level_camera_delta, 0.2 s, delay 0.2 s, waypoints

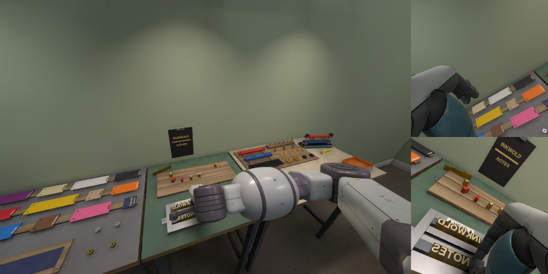R -35 547 356, -2 100 4, -18 -4 98, 5, tips 21 38 153, 24 72 155, 9 54 88. L -508 119 182, 0 100 0, 35 0 -94, 119, tips 22 14 152, 30 -130 154, 6 -130 154. Camera 597, 0 48 88, 100 0 0

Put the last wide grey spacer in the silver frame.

R505497508500500500495t500503499i500498499m500500501 L500500500500500500500
